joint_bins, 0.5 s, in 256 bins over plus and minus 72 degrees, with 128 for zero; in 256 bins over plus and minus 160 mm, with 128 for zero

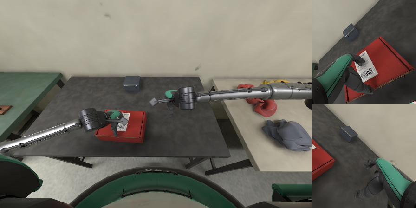R joints 87 44 -107 127 34 -70 89, 413 -61 173, 5 1 -100, 99 15 5, 80, tips 15 -1 124, 23 94 126, 6 94 126, -10 40 66, -21 39 60. L joints 17 68 -50 135 25 -69 64, 336 201 99, -12 1 -99, -99 3 12, 82, tips 15 2 125, 24 -98 125, 6 -92 125, -10 -40 66, -21 -39 59. Torso joints 354. Base. Head 1 50. Camera 88 0 605, 62 1 -79, 1 -100 0

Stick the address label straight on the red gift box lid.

128 128 128 128 128 128 128 213 128 128 128 128 128 128 128 128 128 128 128 128 128 128 128 124 132 127 133 123 129 133 248 128 128 128 128 133 129 128 124 127 128 128 128 128 128 128 128 128 128 128 128 128
